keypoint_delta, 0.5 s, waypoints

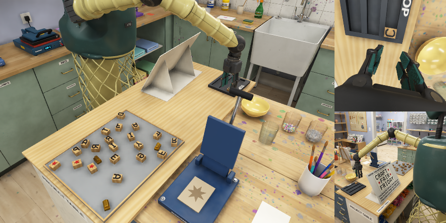R 339 681 1103, 0 100 -1, 67 -1 -74, 46. Base. Camera 770, 0 62 79, 100 0 0

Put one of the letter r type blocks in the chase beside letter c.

R408499369514500512483501491 B500500500
